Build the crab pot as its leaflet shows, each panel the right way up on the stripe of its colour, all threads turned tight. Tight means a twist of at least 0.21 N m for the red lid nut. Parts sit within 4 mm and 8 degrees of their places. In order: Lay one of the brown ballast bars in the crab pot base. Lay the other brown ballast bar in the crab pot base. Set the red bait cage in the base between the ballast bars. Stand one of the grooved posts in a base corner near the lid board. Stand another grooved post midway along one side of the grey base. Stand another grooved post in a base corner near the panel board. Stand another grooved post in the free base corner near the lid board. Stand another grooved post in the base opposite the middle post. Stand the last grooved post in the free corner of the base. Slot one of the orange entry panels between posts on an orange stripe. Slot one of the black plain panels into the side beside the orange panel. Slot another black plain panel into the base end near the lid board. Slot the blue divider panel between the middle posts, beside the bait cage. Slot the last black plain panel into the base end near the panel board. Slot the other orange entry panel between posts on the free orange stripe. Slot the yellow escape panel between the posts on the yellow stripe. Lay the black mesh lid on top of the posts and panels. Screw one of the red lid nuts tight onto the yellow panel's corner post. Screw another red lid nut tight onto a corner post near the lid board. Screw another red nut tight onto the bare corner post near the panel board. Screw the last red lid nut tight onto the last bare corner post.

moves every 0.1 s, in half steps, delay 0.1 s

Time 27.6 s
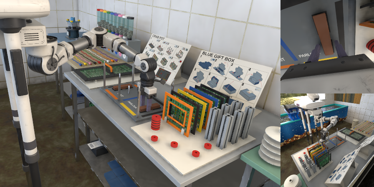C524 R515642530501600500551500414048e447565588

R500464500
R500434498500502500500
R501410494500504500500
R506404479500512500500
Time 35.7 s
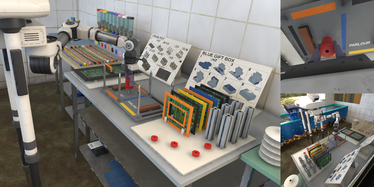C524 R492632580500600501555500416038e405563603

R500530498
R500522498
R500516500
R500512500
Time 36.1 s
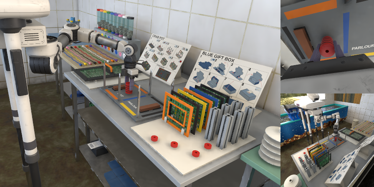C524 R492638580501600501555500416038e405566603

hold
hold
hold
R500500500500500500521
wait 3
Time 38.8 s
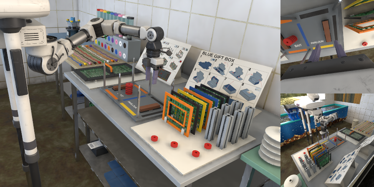C524 R522605529500600500555500416045e448552582

R517494472
hold
hold
hold
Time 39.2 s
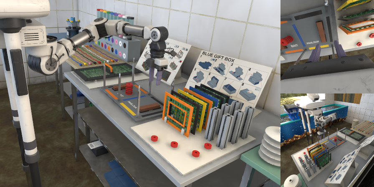C524 R524604526500600500555500416045e451552580

hold
hold
B501497500
B502493500
B504487500
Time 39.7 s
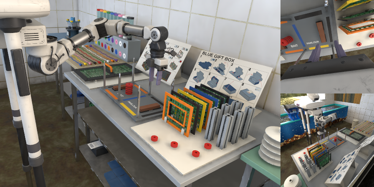C524 R524604525501600500555500416045e452552579

B505482500
B507477500
B508473500
B509469500
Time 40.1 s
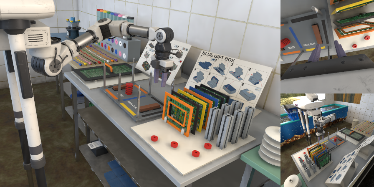C524 R532604519501600500555500416045e459552573

B510465500
B511462500
B511459499
B512457499
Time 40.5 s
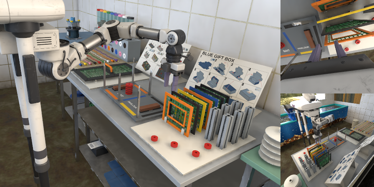C524 R544604508500600500555500416045e472552562

B513456500
B513456500
B513456500
B512457500
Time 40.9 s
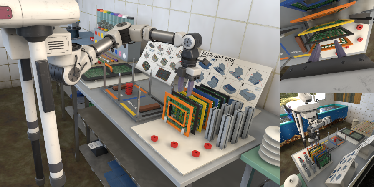C524 R561604494500600500555500416045e487552550

B512458500
B511460500
B511463500
B510466500
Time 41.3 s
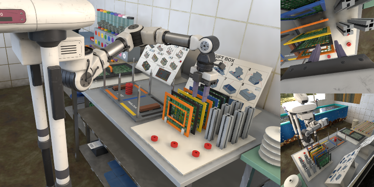C524 R573604484500600500555500416045e500552538

B509470499
B507474499
R500498500 B506479500
B505484500
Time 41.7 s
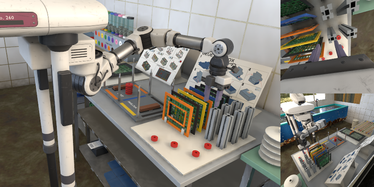C524 R582604476500600500555500416045e509552530

B504489500
B502494500
hold
hold
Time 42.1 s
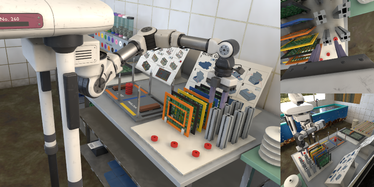C524 R584604474500600500555500416045e512552528

hold
hold
hold
R502514502
R506530501500498500500
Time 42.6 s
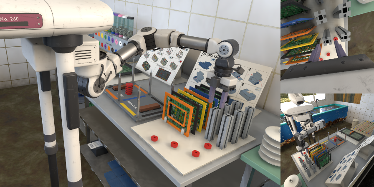C524 R584604474500600500555500416045e512552528

R504542502
R502544500
R500544500
R500544500
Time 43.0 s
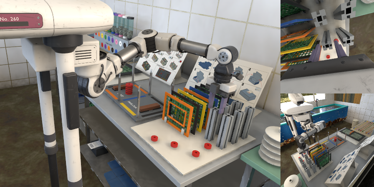C524 R585613474500600500555500417045e513556529

R500540500
R500532500
R500518500
R500506500
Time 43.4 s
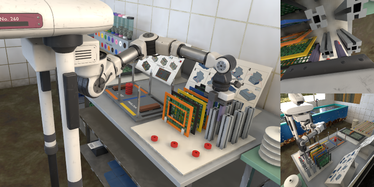C524 R585621474500600500555500417045e514559530

hold
R500500500500500500460
R500500500500500500460
R500500500500500500460
R500500500500500500463
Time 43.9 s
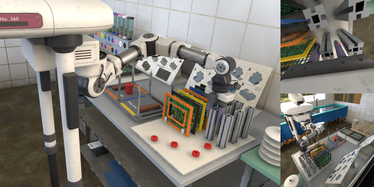C524 R585621474500600500555500417031e514559530

hold
hold
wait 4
R500480500
R500456500
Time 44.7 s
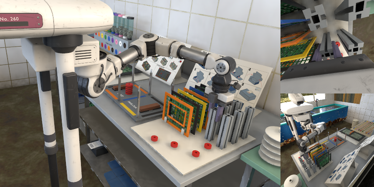C524 R585620474500600500555500417030e514559530

R500426500
R500408500
R498396502
R492392505
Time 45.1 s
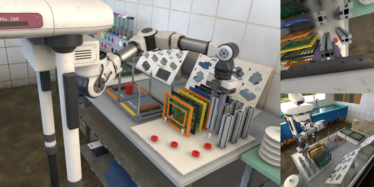C524 R585602474500600500555500417030e512550528

R483394514
R472400525
R458412541
R443428552
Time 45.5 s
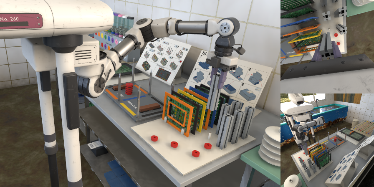C524 R578579481501600500555500417030e505541528

R432448562e432488537
R425466568500502502500
R423484573
R419494575
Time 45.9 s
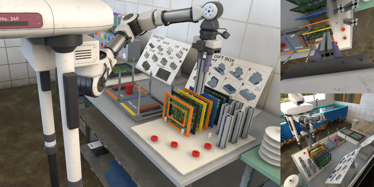C524 R564573493501600500555500416030e489540537

R419500575
R419500575
R419500575
R419500575500502500500
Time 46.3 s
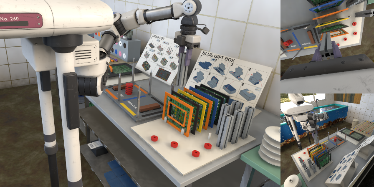C524 R545573511500600500554500416030e469543544

R419500573e414534521
R419500573e406518508
R419500575e401502496
R419498575e404500490
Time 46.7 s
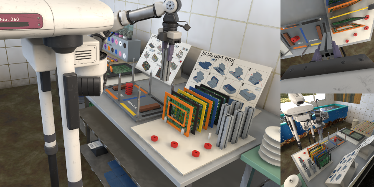C524 R531573525501600500554500416030e449547547

R419500573500502502500e406494482
R421500573e411500479
R419498573e415498473
R419500575500500500500e418498468
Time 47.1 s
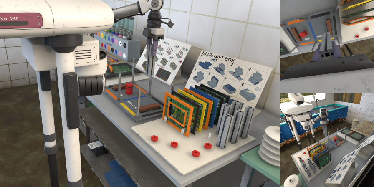C524 R514573541500600500553500415030e430547542

R419500575e429502471
R421500575e434492465
R419500573500502500500e442496468
R419498573e451504473
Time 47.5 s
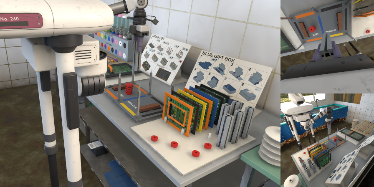C524 R497573557500600500553500415030e415547536

R419500573e456494468
R419500575e463492470
R419498573
R419500573
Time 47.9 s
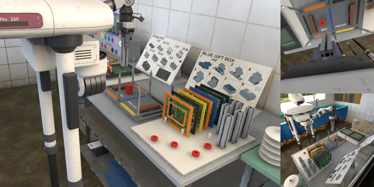C524 R480573572500600500552499415030e407547530

R419502575500502502500
R421500573e488488483
R423500571e492482485
R428498564502500500500e498494496
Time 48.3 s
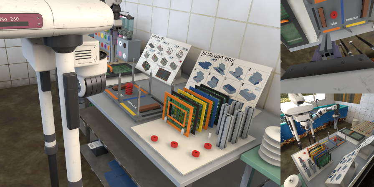C524 R464573588500600499551500414030e404547528

R445500550e500504502
R464500536
R484498518
hold
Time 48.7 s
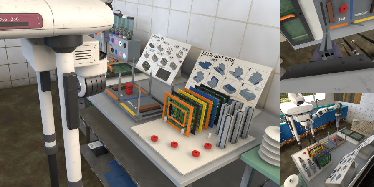C524 R455573596500600500551500414030e405548529

R500500500
hold
R500502498
R500508496
R498516496
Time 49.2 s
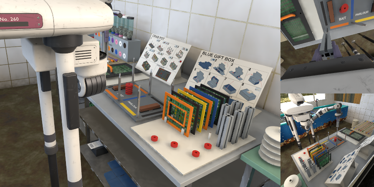C524 R455573596500600500551500414030e404548528

R498518496
R498516498
R500512500
R500510500
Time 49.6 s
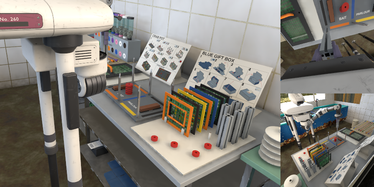C524 R454577595500600500551500414030e403550528

R500506500
hold
R500500500
hold
R500502500
R500514500
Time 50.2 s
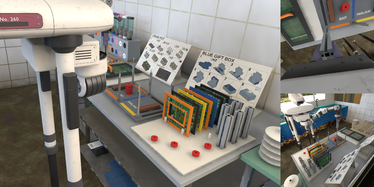C524 R455578595500600500551500414030e402550528

R500530500
R500546500
R500556500
R500574500
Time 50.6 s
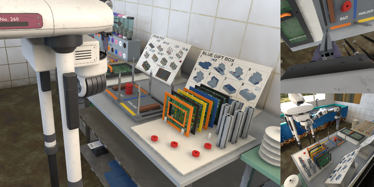C524 R455589595500600500551500414030e400554528

R500586500
R500594500
R500594500
R500584498
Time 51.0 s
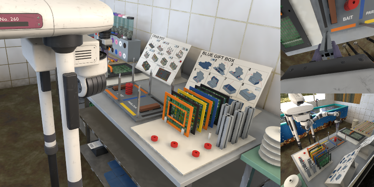C524 R455606595500600500551500414030e396564528

R500570500
R500550500
R500532500
R500518500
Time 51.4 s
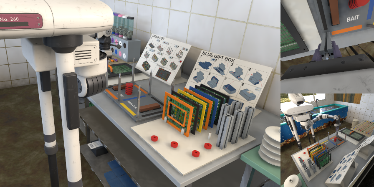C524 R455618595500600500551500414030e395569528

R500514500
hold
hold
R500502498500500500514
hold
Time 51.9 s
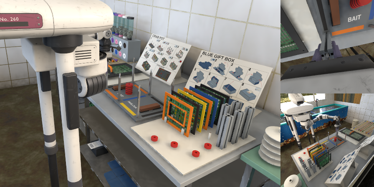C524 R455619595500600500551500414030e394570528

hold
R500502500
hold
hold
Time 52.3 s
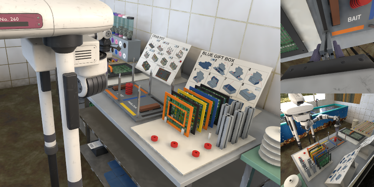C524 R455620595500600500551500414044e394570528

R500496500
R500478500
R502456500
R502428498
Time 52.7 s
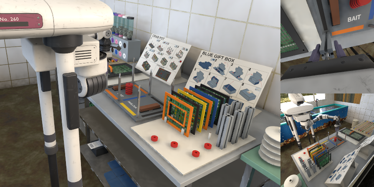C524 R455617595500600500551500414044e395568528

R506406495
R517396488
R532400477
R552416462
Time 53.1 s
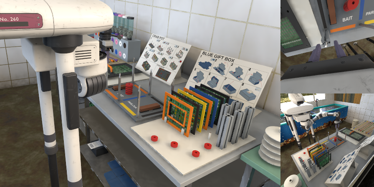C524 R458595593500600500551500414044e398558528

R569434450
R580460441
R588484434500500500503
R589502432
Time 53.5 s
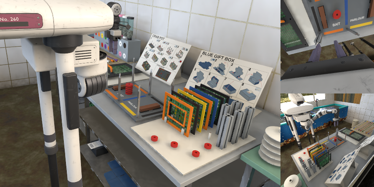C524 R474585581500600501551500414044e403551529

R590510434
R590514434498498498500
R590514434
R590514434
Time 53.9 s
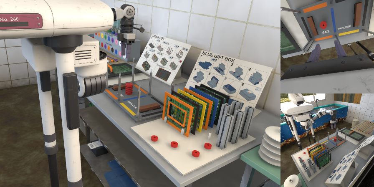C524 R490587568500600500552500415047e410548533

R590516434500500500500
R589516432e559492530
R590514434e567514541
R590514434e573518541
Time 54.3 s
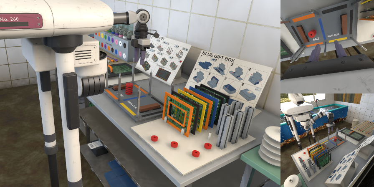C524 R509591554500600500552500415047e423547540

R590516434500498500500
R589516432
R589514432
R590514434e595518526
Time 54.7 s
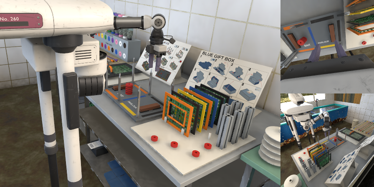C524 R528594539499600500553501415047e441546545

R590514434e599526524
R592516434
R590514434500498498500
R589514432
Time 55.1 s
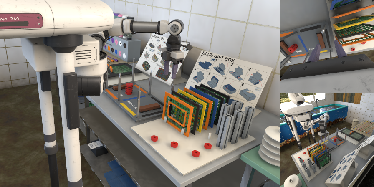C524 R547597525499600500553500415047e462548547

R590514434e601502487
R590514434e607528489
R590516434e607532483
R589516432e603520471
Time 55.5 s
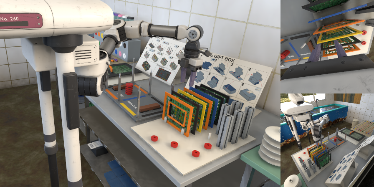C524 R565600511500600500554500416047e485552544

R589514432
R587514432500498500500
R588514434
R586514437
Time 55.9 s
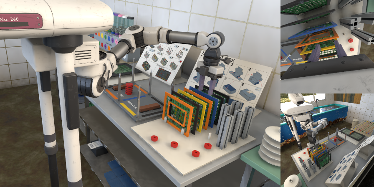C524 R584603497499600500555500416047e505553534

R580514441
R564510455
R543506469
R521504486
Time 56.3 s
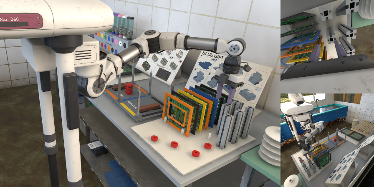C524 R599605485499600500555500416047e519555524

R508502495
hold
hold
hold
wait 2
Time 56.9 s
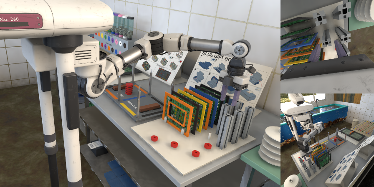C524 R601606484500600500555500416047e519556523

R498500502
hold
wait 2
R500512500500498500500
R502526502
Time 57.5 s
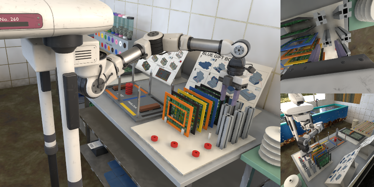C524 R601606484500600500555500416047e519556523

R502536502500498500500
R500540500
R500542500
R500540500
